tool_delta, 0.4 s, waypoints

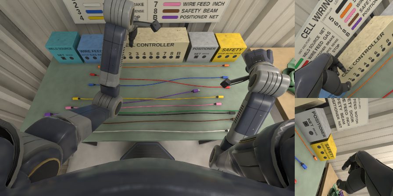R 448 410 361, 63 72 29, -5 -33 94, 17, tips 15 24 124, 16 69 125, 6 44 74, -10 40 66, -22 39 60. L -67 377 483, -13 98 14, -15 12 -98, 17, tips 15 -24 124, 16 -69 125, 6 -43 74, -10 -40 66, -22 -39 60. Base. Head 0 63. Camera 620, 0 89 45, 100 0 0

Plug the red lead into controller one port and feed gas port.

R504513514486468503484t501515497i501487496m500500498r500500498l500500498 L468508530507490508484t501485497i501513496m500500498r500500498l500500498 B500500500
